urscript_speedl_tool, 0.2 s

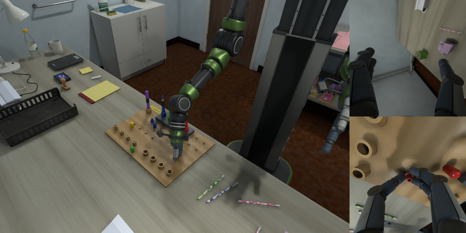R 5 748 621, 0 100 0, 15 0 99, 7, tips 0 -12 146, 12 12 147, -12 12 147. L 366 369 352, -52 51 -69, 31 86 41, 126, tips 0 75 145, 12 -74 147, -12 -74 147. Base. Camera 775, 0 65 76, 100 1 0

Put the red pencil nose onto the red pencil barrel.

speedl(in_tool([-0.002, 0.001, -0.018, 0.00, 0.00, 0.00]), a=5) # right
rq_move(255) # right
set_thumb([0.000, 0.000, 0.000]) # right
set_index([0.000, 0.000, 0.000]) # right
set_middle([0.000, -0.006, -0.002]) # right
speedl(in_tool([0.000, 0.000, 0.000, 0.00, 0.00, 0.00]), a=5) # left
rq_move(0) # left
set_thumb([0.000, 0.000, 0.000]) # left
set_index([0.000, 0.000, 0.000]) # left
set_middle([0.000, 0.000, 0.000]) # left
set_base([0.000, 0.000, 0.00])
